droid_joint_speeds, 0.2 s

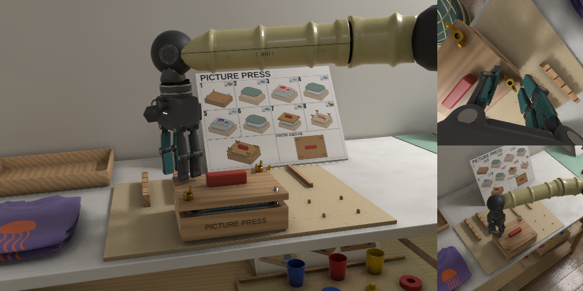R joints 90 7 88 75 91 89 -44, 804 185 112, 0 0 -100, 92 38 0, 45. Torso joints 586. Base. Camera -13 318 376, 93 -25 -26, -26 -96 -4

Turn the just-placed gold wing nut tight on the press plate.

[0.01, 0.00, -0.02, 0.00, 0.01, -0.01, -0.92, 0.90, 0.000, 0.000, 0.000, 0.00]
